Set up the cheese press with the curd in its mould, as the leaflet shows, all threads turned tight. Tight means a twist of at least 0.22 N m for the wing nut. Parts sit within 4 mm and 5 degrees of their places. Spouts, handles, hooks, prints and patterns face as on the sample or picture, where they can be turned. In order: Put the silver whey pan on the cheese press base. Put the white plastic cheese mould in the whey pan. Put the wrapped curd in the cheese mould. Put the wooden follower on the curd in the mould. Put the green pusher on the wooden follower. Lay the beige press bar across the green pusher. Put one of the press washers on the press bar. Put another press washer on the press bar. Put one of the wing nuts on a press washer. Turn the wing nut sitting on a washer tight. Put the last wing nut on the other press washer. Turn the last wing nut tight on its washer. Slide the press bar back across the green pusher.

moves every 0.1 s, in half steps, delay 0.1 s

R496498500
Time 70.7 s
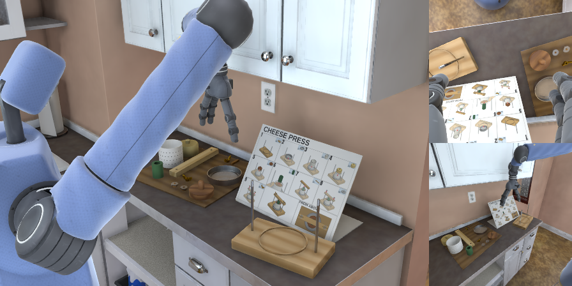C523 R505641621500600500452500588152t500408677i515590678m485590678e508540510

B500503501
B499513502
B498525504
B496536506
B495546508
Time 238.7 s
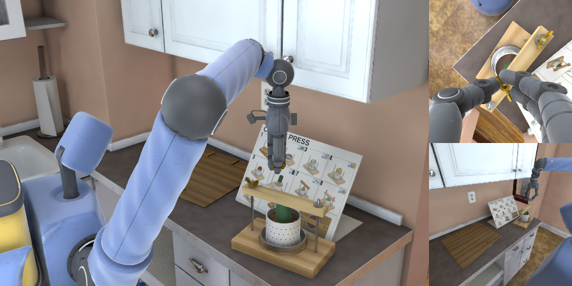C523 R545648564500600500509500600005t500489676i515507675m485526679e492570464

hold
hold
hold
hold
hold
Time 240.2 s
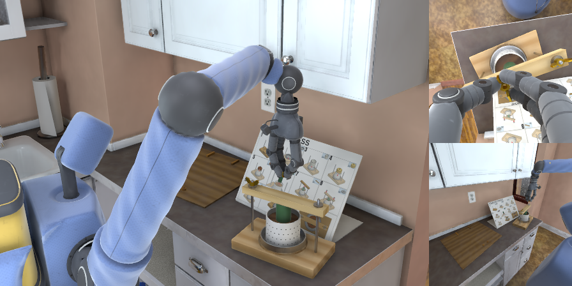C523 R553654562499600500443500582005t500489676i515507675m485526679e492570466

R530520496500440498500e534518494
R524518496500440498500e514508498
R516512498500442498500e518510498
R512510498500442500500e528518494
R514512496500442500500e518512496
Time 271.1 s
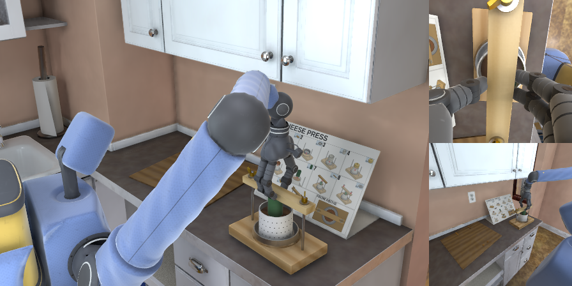C523 R547675576500600500424500435033t500472676i515528678m485528678e512581469

R506488480500476498500e492496484
R506488482500478498500e494498488
R504490486500482500500e494500490
R502490490500486500500e494498494
R500488492498490500500e496498496
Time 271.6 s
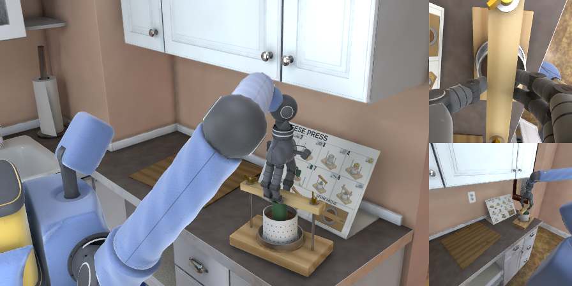C523 R550675571500600501438500421033t500472676i515528678m485528678e510581465

R498488496500494500500e498500498
R496492500e500500498
R496494500e502500500
Re504502500
R496492502
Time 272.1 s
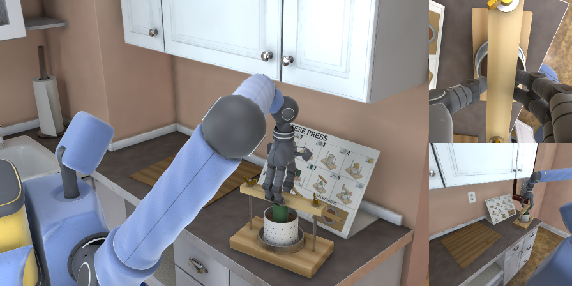C523 R550676570500600500440500420033t500472676i515528678m485528678e510581464

R496494502
R496494500
R498492500e500500502
R498492500e500500502
Re502502502
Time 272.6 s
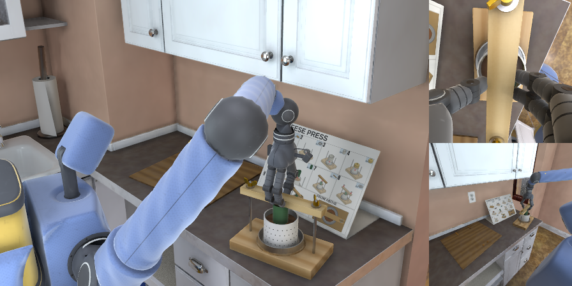C523 R550677570500600500440500420033t500472676i515528678m485528678e511581464

hold
hold
R496492502
hold
R496494500
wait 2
Rt500481501i500517501m500517501
Rt500471502i500522503m500522503
Rt500471502i500523503m500523503
R496506502t500471499i500523501m500523501
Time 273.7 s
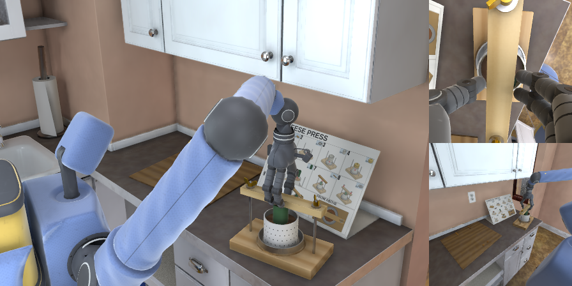C523 R550676570500600501440500420068t500452678i515543680m485543680e511581464

Rt500477498i500522499m500522499
Ri500519497m500519497
Rt500489500
hold
hold
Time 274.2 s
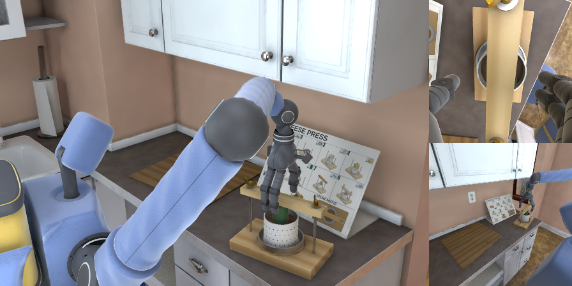C523 R550678570500600501440500420123t500423677i515569678m485569678e511582464

Rt500501500i500501500
Rt500502500
hold
R498500500
R498514500
R498530502e530522496
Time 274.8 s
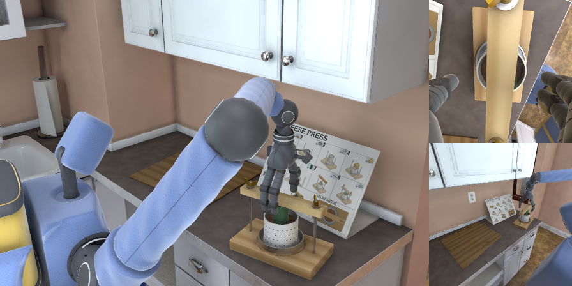C523 R550678570500600501440500420124t500424677i515571678m485570678e512583464

R498542502e548538494
R498548502e546538492
R498546502
R496538502
R494532502
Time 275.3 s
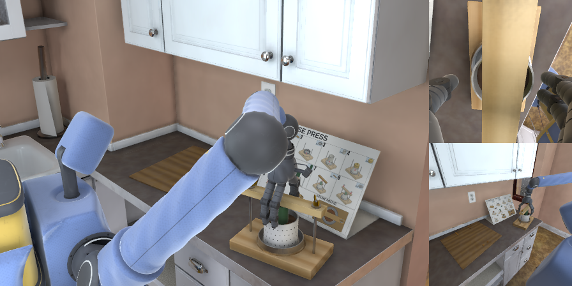C523 R550691571500600500440500420124t500424677i515571678m485570678e522590463

R496528500
R496526500
R498522502
R500512504
R502502506
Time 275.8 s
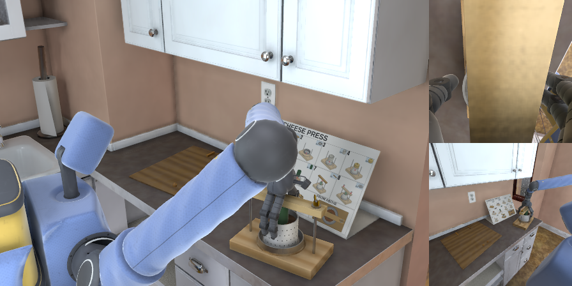C523 R550699571500600500440500420124t500424677i515571678m485570678e526593463

R502496508
R502496508
R502496508
R502498506
R500498504
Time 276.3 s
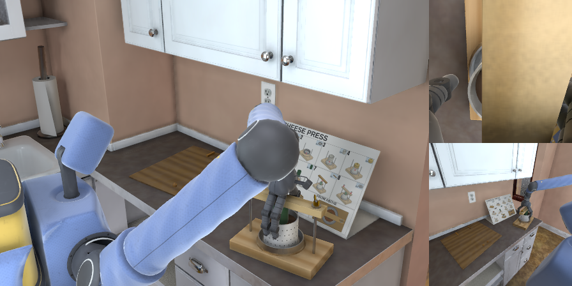C523 R551699573500600500440500420125t500424677i515571678m485571678e526593465

Ri500498501m500498501
Ri500497501m500497501
Ri500495501m500496501
Ri500494501m500495501
Ri500494500m500494501
hold
R500498506
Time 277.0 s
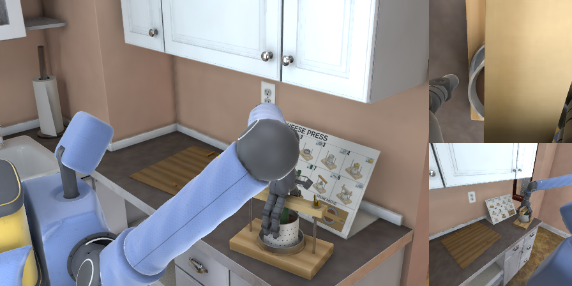C523 R552699573500600500440500420123t500424677i515569678m485569679e526593465

hold
R500496506
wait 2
R498498502
hold
R494496498
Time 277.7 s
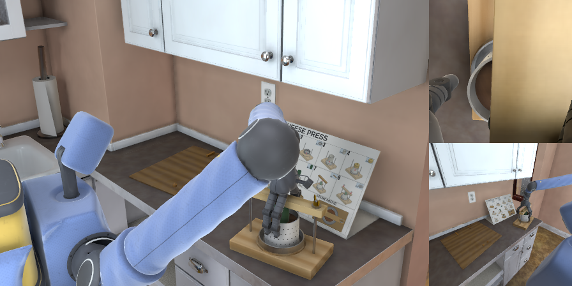C523 R552699573500600500440500420123t500424677i515569678m485569679e526593466

R492494494
R492492492e492496490
R492486492i500505500m500504499e490494492
R492474496i500505500
R494464496i500504500m500504499
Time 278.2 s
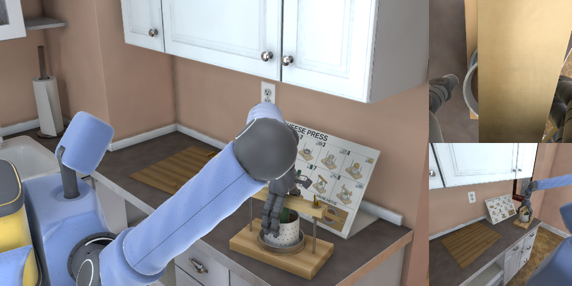C523 R551697572500600501440500420122t500424677i515569678m485568679e524592464

R494456498
R496448498
R498434500e470474504
R498424500e462468508
R496420502
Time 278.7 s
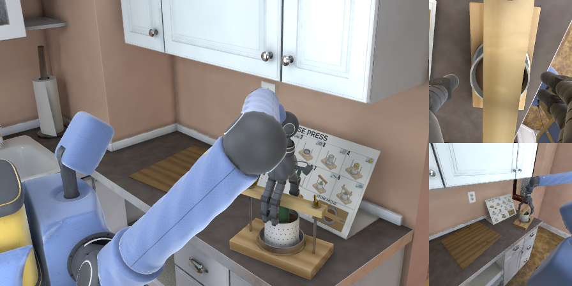C523 R550682571500600501440500420124t500424677i515571678m485570678e516585464

R498422502
R498436502
R498450500
R498474500
hold
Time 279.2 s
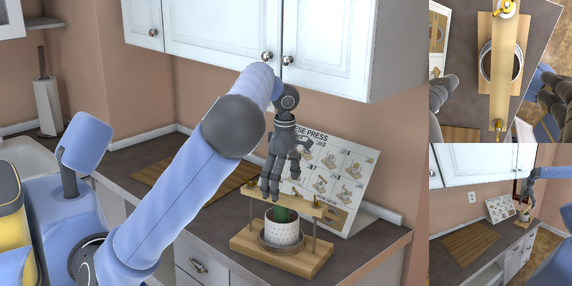C523 R550665571500600501440501420124t500424677i515571678m485570678e509580466

hold
Rt500510500
Rt500529503
R496496502t500529503
Rt500528501
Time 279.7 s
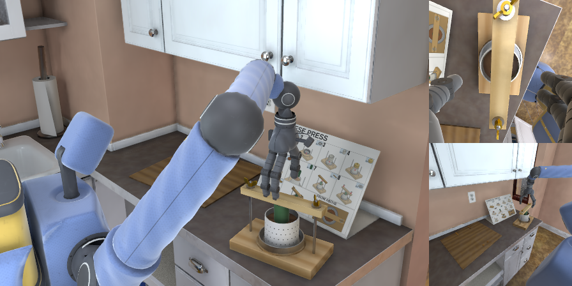C523 R550665571500600501440500420106t500442679i515571678m485570678e509580466

Rt500526499
Rt500524498
Rt500521498
Rt500518498
hold
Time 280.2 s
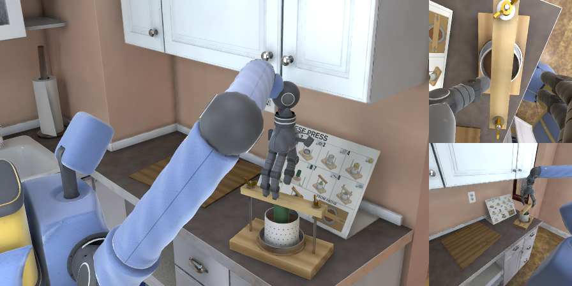C523 R550665571500600501440500420069t500479678i515571678m485570678e509580466

hold
hold
hold
R500498486500502502500
R502496468502504506500
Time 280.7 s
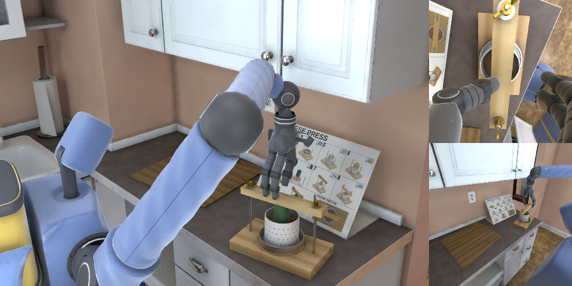C523 R550665571499600501440500420060t500488677i515571678m485570678e509580465

R508496444504508510500e504520446
R514500424506510514500e504528432
R525506408508514518500e510540418
R533514402508516522500e514548416
R539524406510516522500e520554424
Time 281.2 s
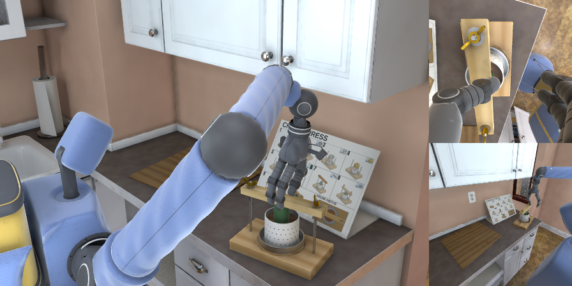C523 R555666551487599508433497426060t500488677i515571678m485570678e511589445

R546536418510516520500e526558434
R552548438510516520500e536558452
R560558462510514518500
R566568486508514516500
R570574504508514514500
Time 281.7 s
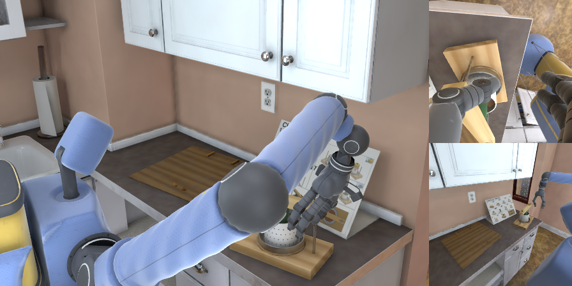C523 R570679534470593522424490436060t500488677i515571678m485570678e521606433

R572574524508512512500
R570568536508510510500
R568560550508508506500e558542540
R568554560508508504500e556538550
R564544570506508504500
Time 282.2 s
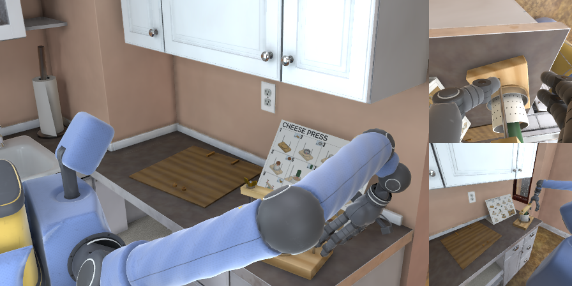C523 R591699543461587531420485442060t500488677i515571678m485570678e538618443

R562536578506506504500
R562526584506504502500
R560516588504504500500
R555508592504504500500
R551500596504504500500
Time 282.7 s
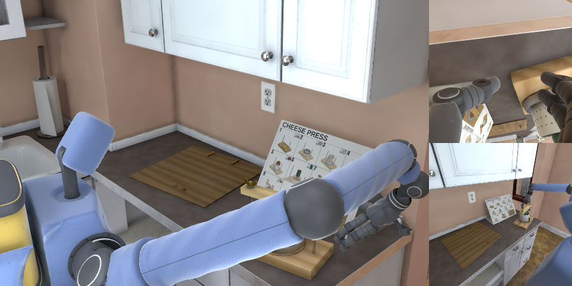C523 R609708564459584536418483445060t500488677i515571678m485570678e551624468

R545496592
R540494580502504500500
R528492560504504500500
R514490540504504500500
R504492520
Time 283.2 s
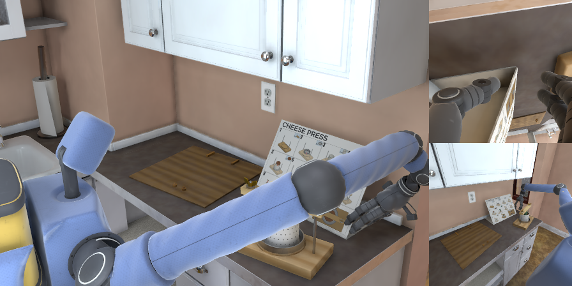C523 R621708585458582539417483447060t500488677i515571678m485570678e556627489

hold
hold
hold
R488496510
R478496520
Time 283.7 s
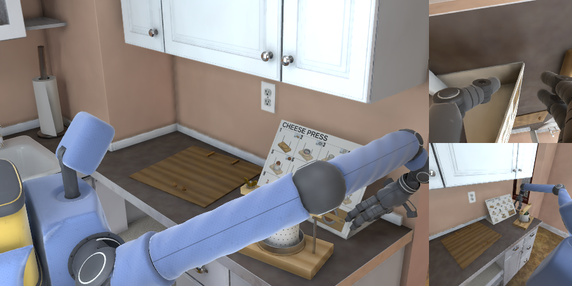C523 R621708587458582540416483448060t500488677i515571678m485570678e556627489

R470496526
R468496528
R468496526
R466498522
R466498510
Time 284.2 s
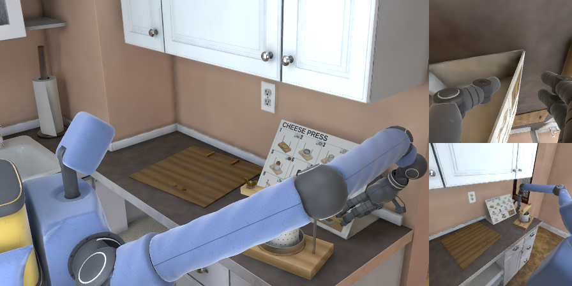C523 R613707594459582540416483448060t500488677i515571678m485570678e557629485

R464498496
R466496484
R466496478
R464496476t500502499
R464496476t500505497
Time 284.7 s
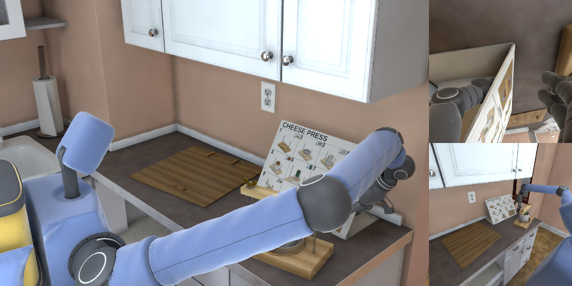C523 R605707591459582540416483448063t500485678i515571678m485570678e556631473

R464496476t500509496
R466496476t500510495
R468494478t500510496e492502466
R472496482t500507498
R482496490t500502500
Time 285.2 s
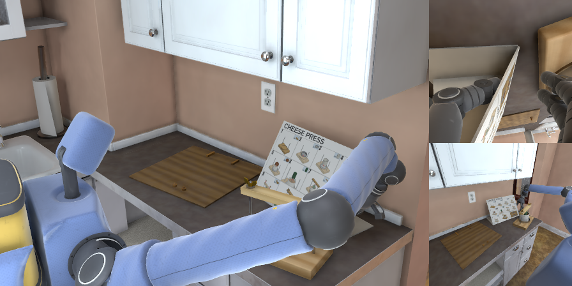C523 R596708584459582540416483448055t500493674i515571678m485570678e554632462

Rt500496503
Rt500491504
Rt500489504
R498498500t500496501
R504498500t500502499
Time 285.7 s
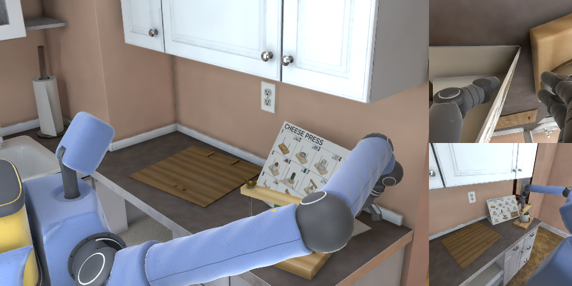C523 R595707583459582540416483448064t500484679i515571678m485570678e554632462

R510498498t500504498
R516496488
R520496476
R520498462
R518498452
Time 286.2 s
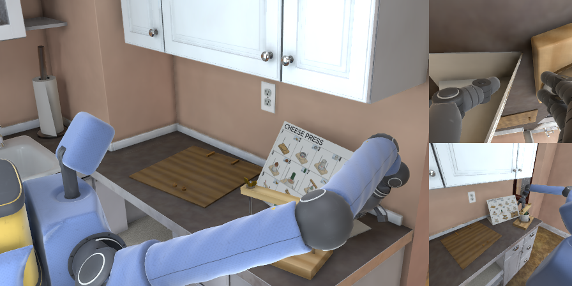C523 R600708579458582540416483448060t500488677i515571678m485570678e553631462

R512496446
R504496446
R504498456
R506498462498498498500
R506494450496498496500
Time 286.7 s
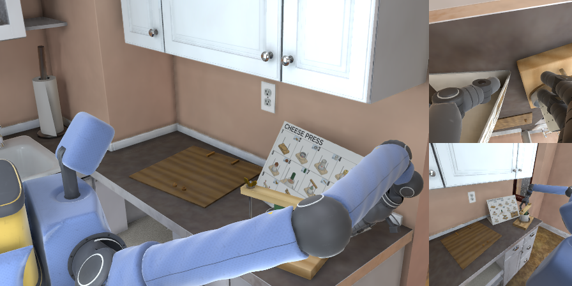C523 R603707566459582540416484448060t500488677i515571678m485570678e550630455

R500486432496498496500e478472480
R484470422496496496500
R464458422496496496500
R444448434494498496500
R432440442494498494500
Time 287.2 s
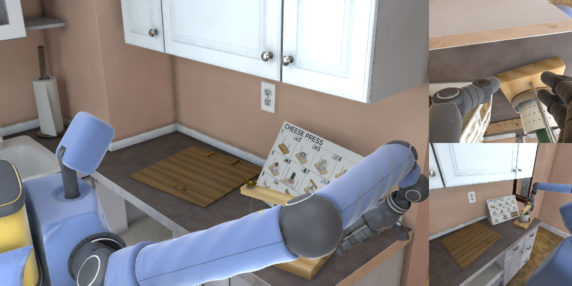C523 R599701546461584537417485446060t500488677i515571678m485570678e540622441

R422436452492496494500
R418432464492494494500e450462466
R414430476490494494500e450458474
R412428488490494492500e454458482
R412428504488492488500e454448496
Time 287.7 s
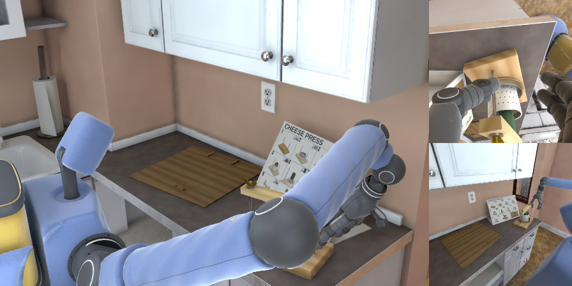C523 R578684535467589531417488445060t500488677i515571678m485570678e525614428

R412428520486490486500e450434516
R416432542484490484500e456426538
R424438560484490482500e464426558
R434446578482488478500e468424576
R444454586482488478500e470426588
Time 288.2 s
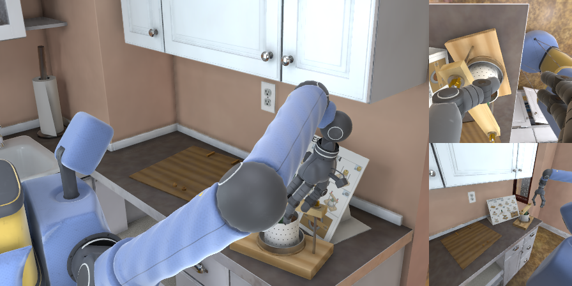C523 R556666544480597515421494439060t500488677i515571678m485570678e513594440

R454462588484488478500e471434592
R462470582488488478500e472444586
R472482562490492484500e468452566
R482492540494494488500e464462544
R492498518e478480518
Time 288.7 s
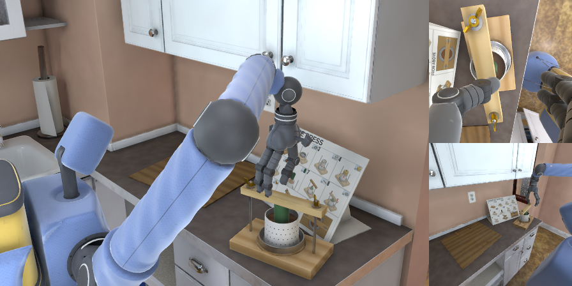C523 R547659565498600500426499432060t500488677i515571678m485570678e503577462

R496498504
hold
hold
R496498502
B498507500
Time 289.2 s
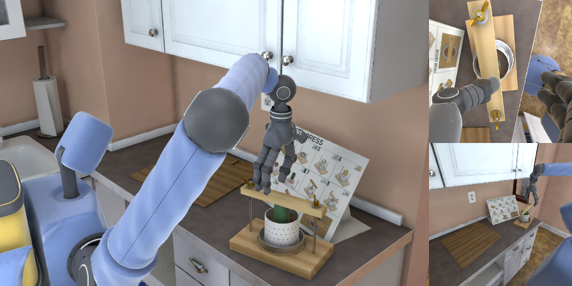C523 R547659566500600501427500431060t500488677i515571678m485570678e502576462

B496520499
B493533499
B490544499
B488552499
B488556499
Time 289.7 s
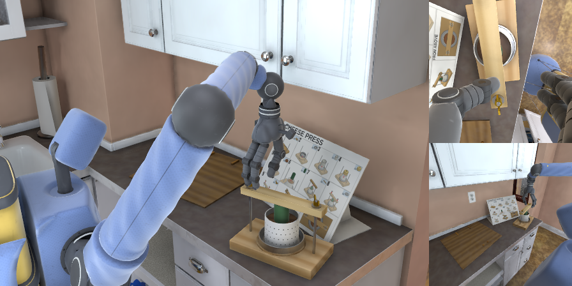C523 R535659579500600501427500432060t500488677i515571678m485570678e489576478

B487558499
B488555499
B489548499
B491539499
B494527499
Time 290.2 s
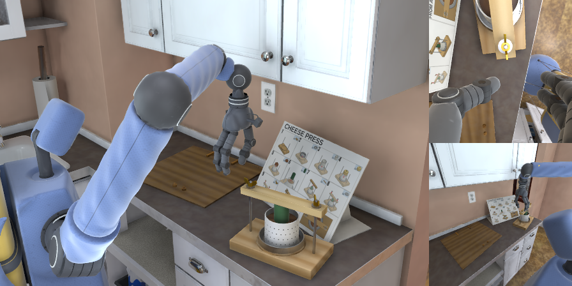C523 R517659601500600500427500432060t500488677i515571678m485570678e471577498

B497514500
hold
hold
hold
hold
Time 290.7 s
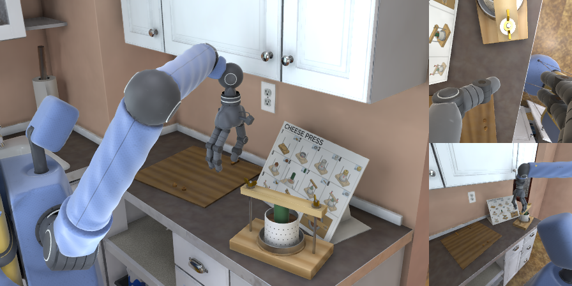C523 R514660604499600501427500432060t500488677i515571678m485570678e469577501

hold
hold
hold
R496512508498500498500
R494528520496498498500
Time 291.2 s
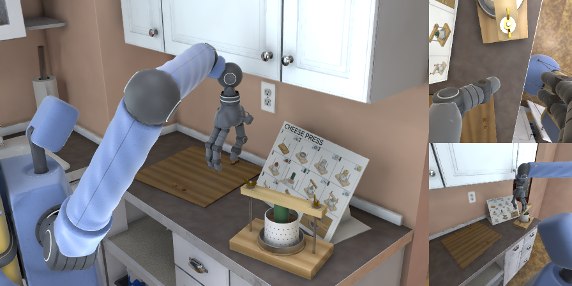C523 R513660605500600500427500432060t500488677i515571678m485570678e469577502

R494548536492496496500
R494566548490494494500
R494576562488494494500e534504576
R496578570488494494500e529504598
R498570580486494492500
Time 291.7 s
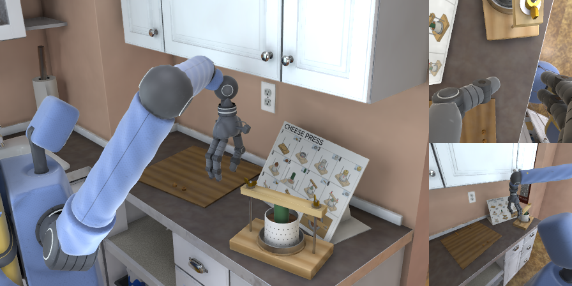C523 R513677617504599491430496429060t500488677i515571678m485570678e477577522

R502564586486494492500
R505558590486492492500
R507556592486492490500
R511550594484492490500e491516650
R515546596484492490500e481522656
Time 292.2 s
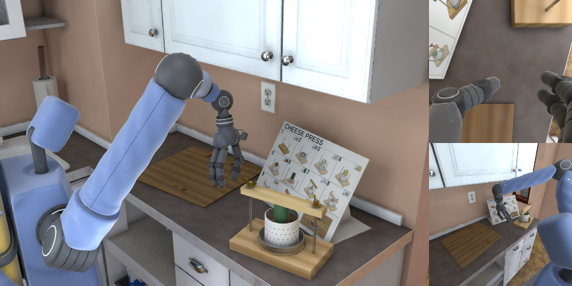C523 R515695641512596476434490425060t500488677i515571678m485570678e478580562

R521542598486494490500e479532650
R531540594486494490500e477542646
R546536588488492492500e477550640
R556532582490494492500
R566526566492496492500
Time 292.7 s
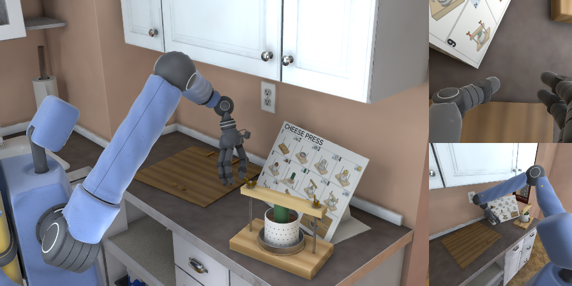C523 R525707667520591464438483423060t500488677i515571678m485570678e472592602

R568520548494496494500
R556510528496496494500
R540504512
R520498502
hold
